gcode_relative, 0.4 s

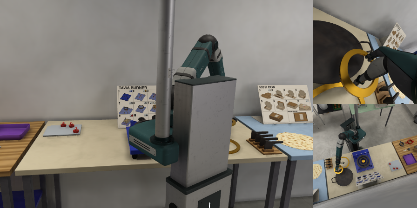R 264 -582 933, 0 -1 -100, 31 -95 0, 83, tips 14 6 127, 21 105 124, 4 104 126. Base. Camera -761 751 1464, 76 -59 -26, -61 -79 3

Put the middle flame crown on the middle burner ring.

G91 G1 X38.6 Y84.6 Z9.2 A-0.5 B-0.2 C6.8 S96.0
